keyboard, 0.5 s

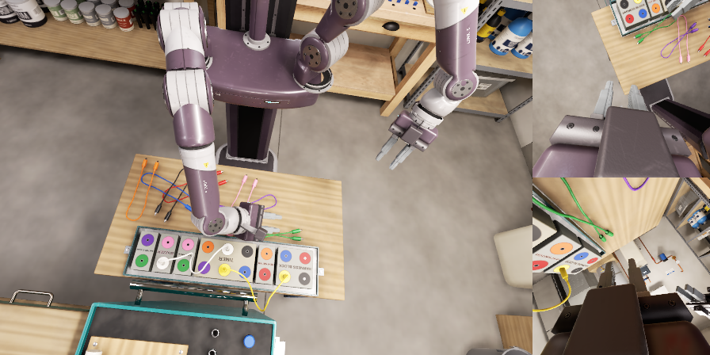R 104 744 199, 78 62 14, 12 -36 92, 26. L 384 581 335, -27 89 -37, -79 2 61, 30. Base. Camera 873, 10 90 42, 99 -11 0

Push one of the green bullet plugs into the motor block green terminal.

R> d22 f71 s7 k18 q17 l3
